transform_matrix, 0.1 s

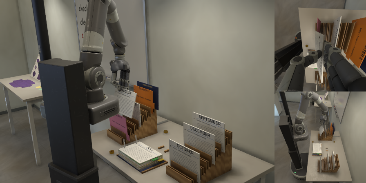R 432 179 333, -6 1 -100, 97 -25 -6, 0, tips 0 -5 172, 30 14 190, 0 15 190, -30 16 190. Base. Camera -889 -1152 861, 71 64 -28, 66 -75 -6
matrix: 0.252 0.966 -0.059 0.432 0.968 -0.251 0.014 0.179 -0.002 -0.060 -0.998 0.333; gripper: 0.000; thumb: 0.000 -0.005 0.172; index: 0.030 0.014 0.190; middle: 0.000 0.015 0.190; ring: -0.030 0.016 0.190
base: 0.000 0.000 0.000

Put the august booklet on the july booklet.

matrix: 0.251 0.945 -0.207 0.425 0.968 -0.245 0.055 0.151 0.001 -0.215 -0.977 0.323; thumb: 0.000 0.007 0.165; index: 0.030 0.008 0.188; middle: 0.000 0.008 0.189; ring: -0.030 0.012 0.189
